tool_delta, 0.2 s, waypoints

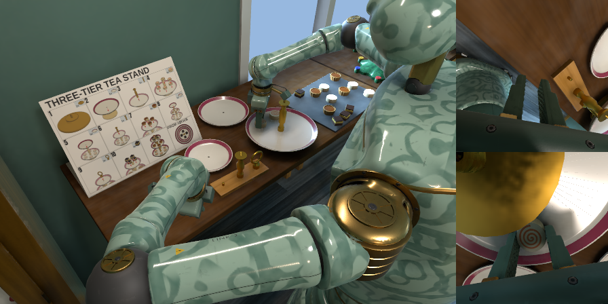R 110 693 929, 1 100 0, -26 0 -97, 35. L -72 666 540, 10 91 40, 20 -42 89, 18. Base. Camera 752, 0 67 74, 100 0 0

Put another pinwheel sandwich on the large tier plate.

R497499503500500500499 L500500500500499500500
